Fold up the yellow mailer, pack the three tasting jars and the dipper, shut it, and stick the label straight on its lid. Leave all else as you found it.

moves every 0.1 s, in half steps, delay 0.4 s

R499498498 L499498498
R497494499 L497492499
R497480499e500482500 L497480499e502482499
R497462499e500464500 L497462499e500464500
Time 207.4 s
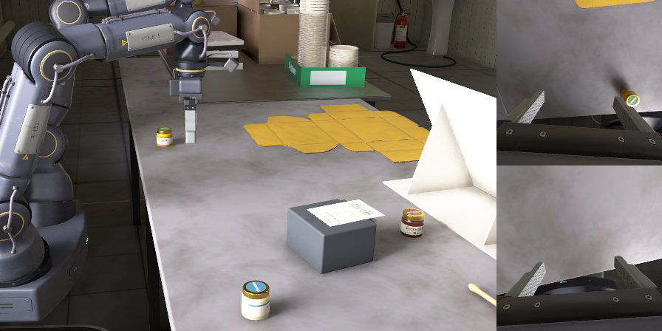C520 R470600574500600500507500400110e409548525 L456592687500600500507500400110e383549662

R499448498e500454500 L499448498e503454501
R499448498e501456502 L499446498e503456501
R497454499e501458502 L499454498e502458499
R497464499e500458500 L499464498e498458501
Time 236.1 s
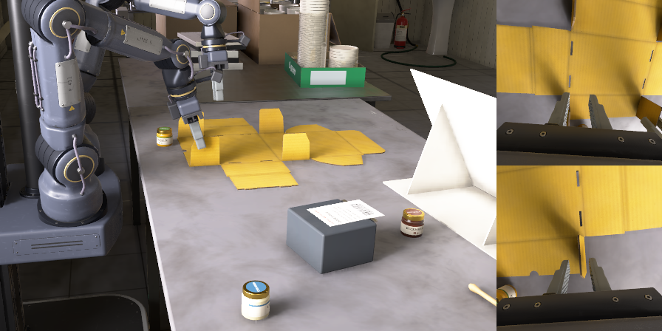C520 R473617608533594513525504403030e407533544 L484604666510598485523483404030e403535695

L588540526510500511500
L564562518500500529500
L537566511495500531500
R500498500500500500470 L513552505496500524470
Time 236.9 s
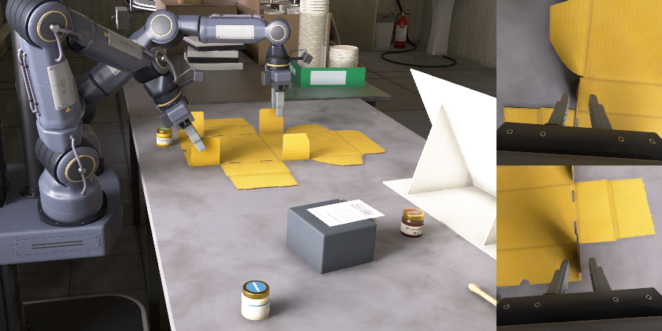C520 R473618606550586513524500403030e403534541 L523619678499600500524500403030e446564684

hold
hold
hold
R508492503493500523500 L493490499503500483500
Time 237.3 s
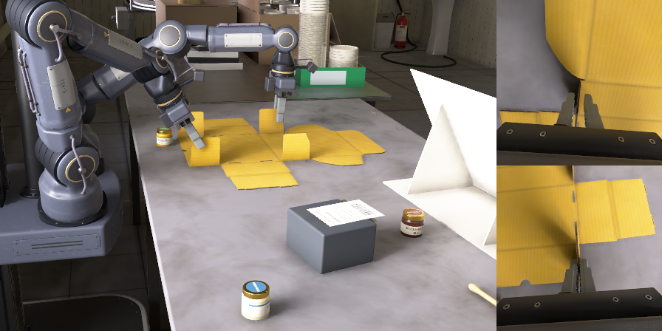C520 R473617606550586513524500403002e403534541 L523621678495600499524500403003e447566683

R520484504489500545500 L488480497509500467500
R526482508486500558500 L480474496512500452500
R529486508486500558500 L478474495512502447500
R532488511486500562500 L471472494514502442500
R537492511486502567500 L465474492515502435500
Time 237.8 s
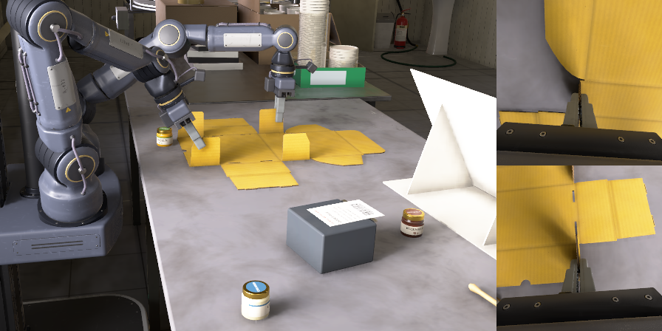C520 R475616606540591510524500403002e408533545 L522620677503600501524500403003e440557685

R538498510489502550500 L462478490513502440500e397446494
R537506509494502525500 L461484488511502448500e419462484
R537510509499502507500 L461490483510504457500e436470464
R544520512502502499500 L451500477507506472500e446476466
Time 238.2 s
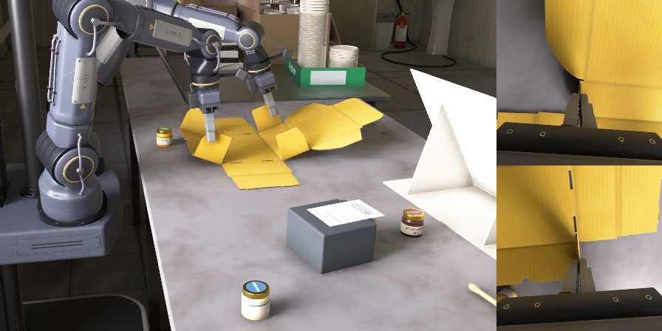C520 R481613608497600499525500403002e430534561 L517615677541590512525501403003e417539687

R552530515 L440510473
R550540516 L437522470
R543546515 L440530471497506504500
R526542512 L458538478
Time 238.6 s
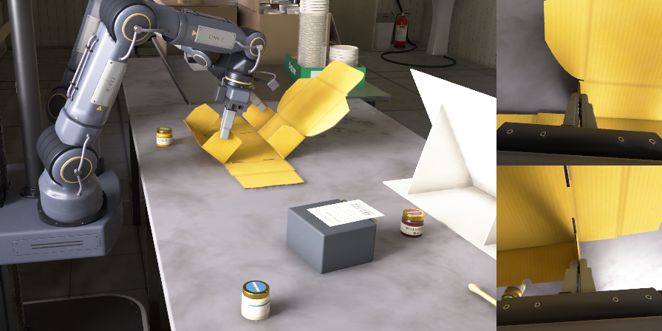C520 R488613610476597493525500403004e442538569 L510612676571567520526501403003e402532680

R511536508 L483542484
R501530506 L500550491
R500526504 L507556497
R499520503 L507546501
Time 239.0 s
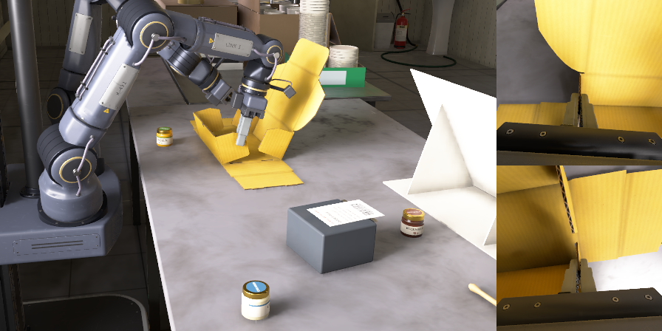C520 R497619612476597493526499403003e449542573 L499615673574565520526500404003e396530680

L506532504
hold
hold
R497510499500500500520 L503518501501500502500
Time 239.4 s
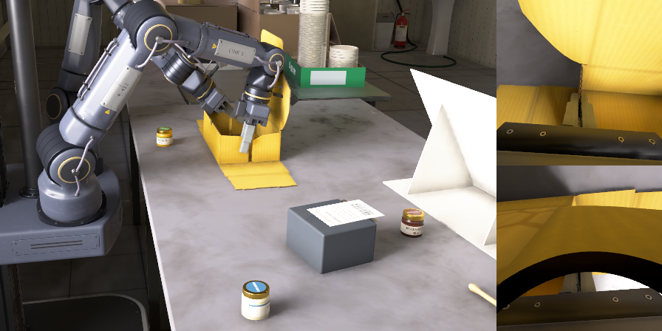C520 R498622612478597495524500403003e450543573 L498620671574565518523500403003e399531678

R496500497 L497508499500500500500
R496492497 L496506497
R498476496502500499500
R500440491513502489500
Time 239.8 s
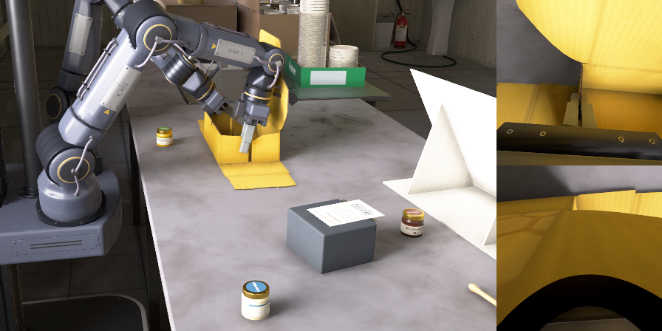C520 R498622612478597495524500403002e450543573 L498621671574565517523499403003e399531678

R504412480525504479500
R514426451535504481500
R528458424540504490500
R537494407539502499500 L500506500
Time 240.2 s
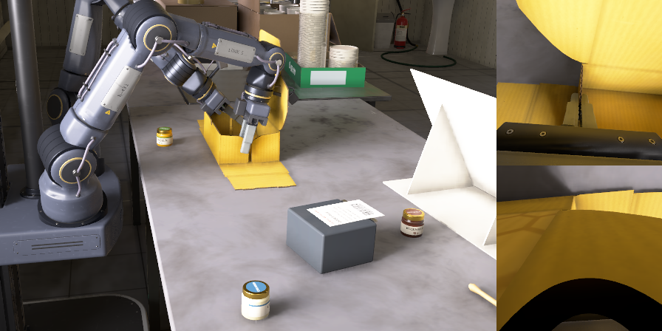C520 R498619612478598496524501403022e446541570 L498621671574565517523499403002e398531678

R539510401538502501500
R538518399537502502500
R537516402537502502500
R536516405538500504500
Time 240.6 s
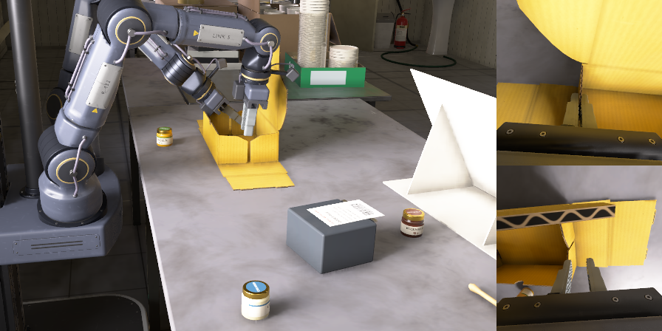C520 R502607601489597521522523405022e438538556 L497620671574565517523499403003e398531678

R535516407535500503500
R521510439521500501500
hold
R499498503500500500500
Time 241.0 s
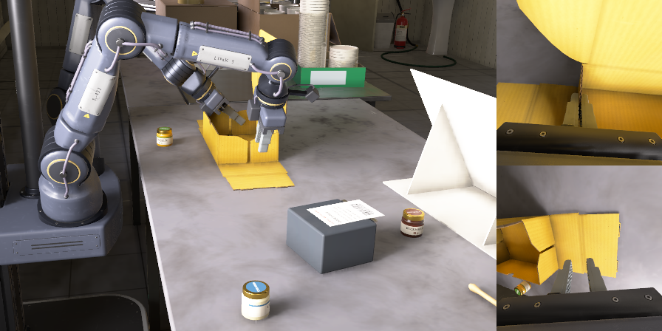C520 R510610580487588546520548415022e443543547 L497620671574565517523499403002e398531678

hold
R497504499503502501478
R494526483512502503500 L500502504496500500500
R492550470522502505500 L500498504490500498500
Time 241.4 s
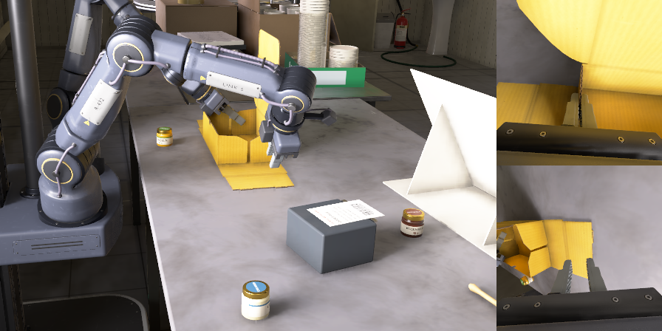C520 R514612570486581557520559422022e447547544 L497620671574565517523499403002e398531678

R492566475522500505500 L499498507488500497500
R494562496515500504500 L498498505489500496500
R491544522 L499498507491498495500
R489520541 L500498504495498498500
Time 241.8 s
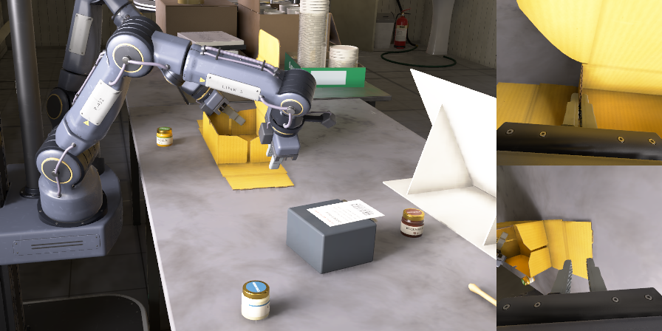C520 R514616567485577562518564425020e449550541 L497620671574566515523497403002e397531680

R487504551
R487498551
R489480545500504496500 L503498501506500499500
R490462543501506493500 L502500499511500499500
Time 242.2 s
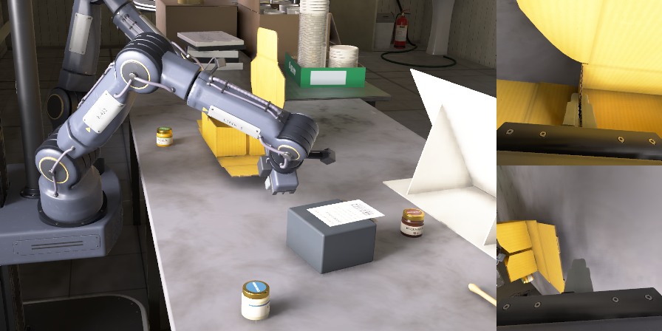C520 R513627568483570569516571432000e451553539 L497620672575565511523490403002e396530681

R489442541503508492500 L503504496513500500500
R489434545503508492500 L504510494512500501500
R487436551505510493500 L503512496507500501500
R487444555510510493530
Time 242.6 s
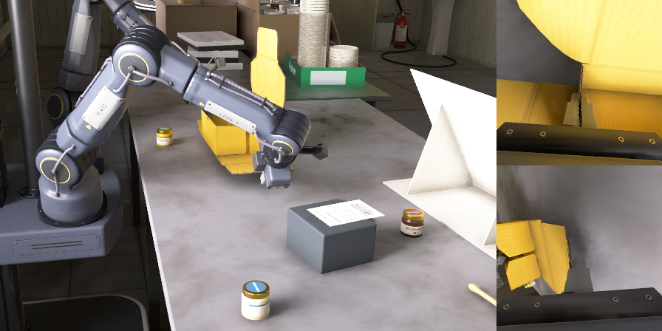C520 R511625578486571569516571431000e447548542 L497620672574566512523493403003e397530680

R483458566517506498500
R482476573523500502540
R488498559521500503540
R490514540517500503540 L502512499
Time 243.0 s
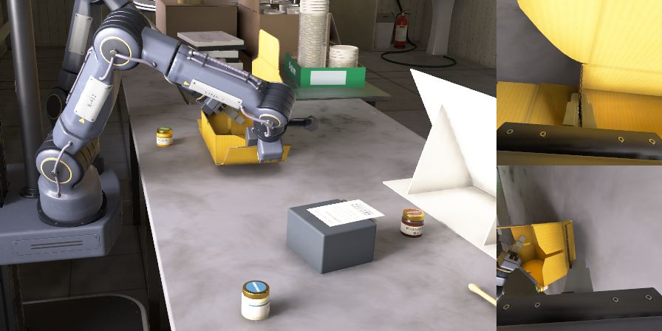C520 R509612586495569572515572432000e438542543 L497620671573566518524500403003e398530678

R490518543510500502540
R488514553503500501540
R486506558
R486502558497500499500
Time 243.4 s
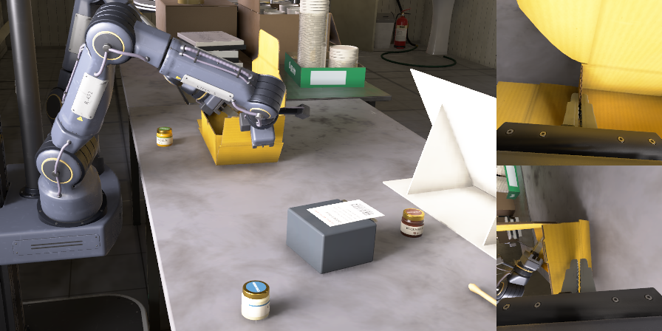C520 R506608597495560580514580441010e437542544 L497620671574565518524500403002e398531678

R487500555489500496500
R487502551480500494500
R486508545455498490500
R491516531436498487500
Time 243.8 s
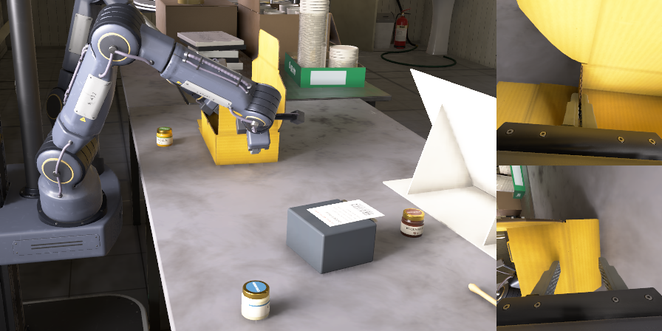C520 R503611609494557582513582444064e439542545 L497620671574565518524500403002e398531678

R493518523422500482500
R497520512420502481500
R499522507422500480500
R502524504430500483481
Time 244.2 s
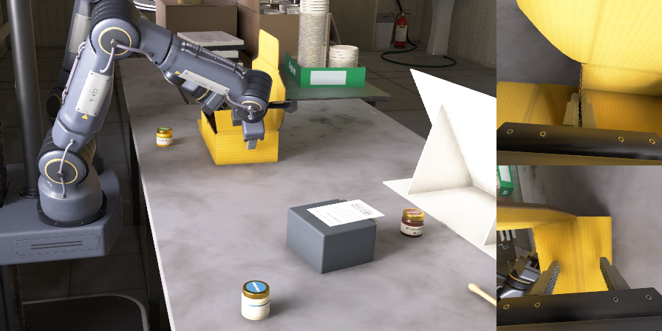C520 R501612617497573568517567428064e436538552 L497620671573565518524500403003e398531678

R504528498452500488500
R505536491474502492467
R504540485
R505536482497500499460
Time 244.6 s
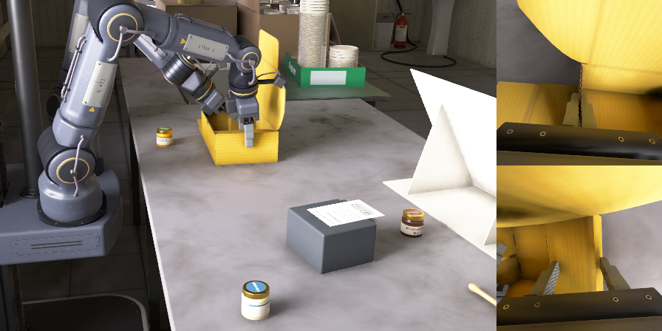C520 R500616620509597521523518404065e436536565 L497620671574565518524500403002e398531678

R504532485498500501466
R501532493500498500461
R500528496501498502500
R501530488
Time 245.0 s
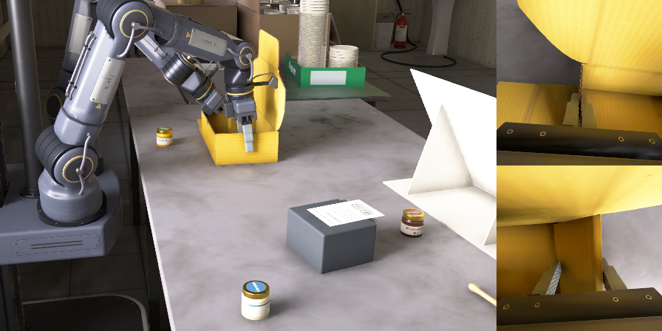C520 R501623618514599504522500403046e438536569 L497620671574565518524500403002e398531678

R502530486
R503530483
R503530483
R505530482
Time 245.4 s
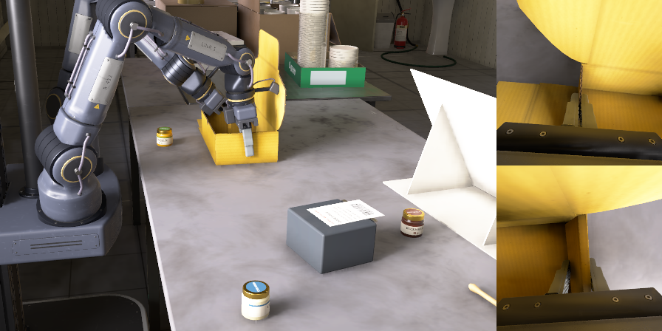C520 R502624616515599504522501403027e438536568 L497620671574565518524500403002e398531678

R511528481492498497500
R520526481489498490506
R532522478482498473500
R536516478482500458507
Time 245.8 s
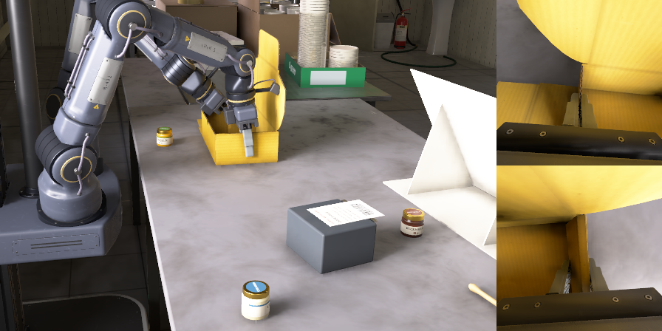C520 R502624616514599506523503403026e438536567 L497620671574565517523500403002e398531678

R535510481484500452505
R534506483485500456500
R524514486485500469500
R515526486487502482500
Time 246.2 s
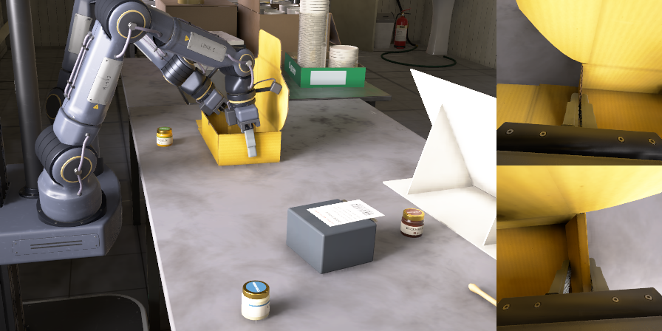C520 R504625615524597503525497403029e435535568 L497620671574565517523500403003e398531678

R509536487487504491500
R508542485484506494500
R507542483482506495500
R506540484483506497500
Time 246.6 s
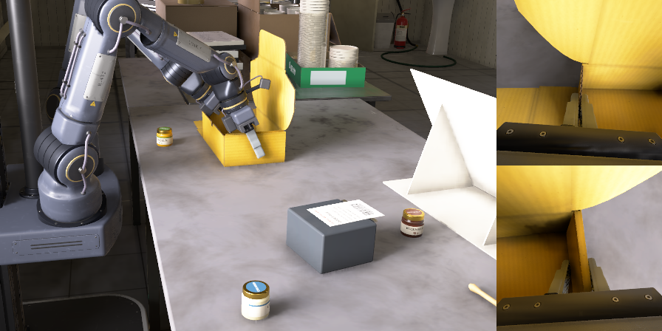C520 R509624613546589498525485404028e432533569 L497620671574565517522499403003e398531678

R505542487491506500490
R505542491498506501500
R505540491500506500500
hold
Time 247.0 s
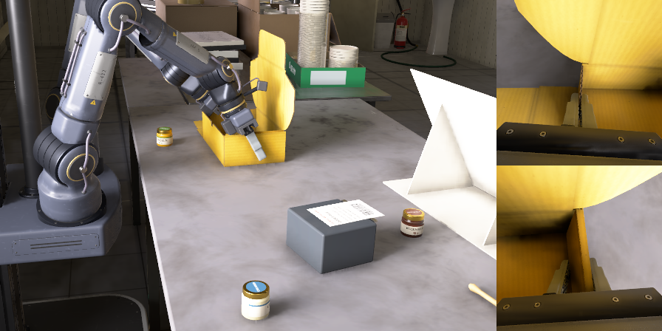C520 R509626613549587495525481405031e432533571 L497620671574565517522499403002e399531678

hold
hold
hold
hold
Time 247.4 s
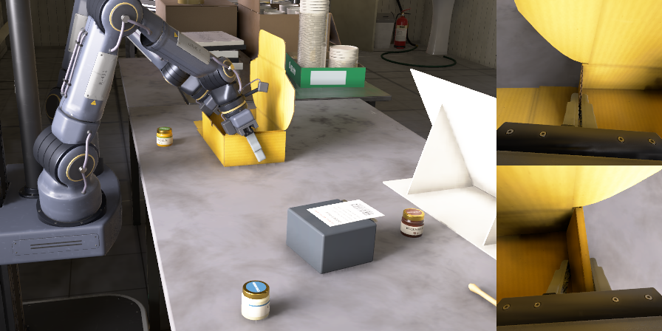C520 R509627613546589496524483404030e433534571 L497620671574565517522499403002e398531678

R505520493497502495500
R505504493498502496500
R505494493496502495500
R507486492493500495500
hold
R505494491495500494490
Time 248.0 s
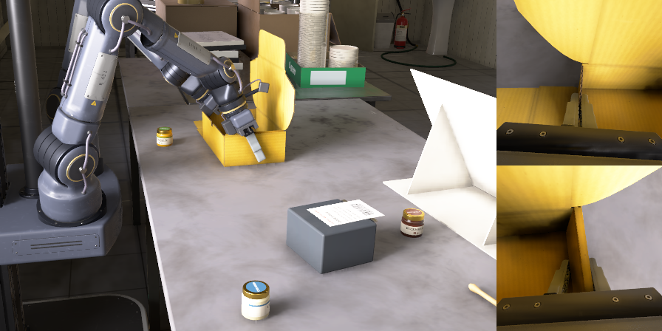C520 R509627613546589497523485404029e433534570 L497620671574565517522499403002e398531678

hold
hold
hold
hold
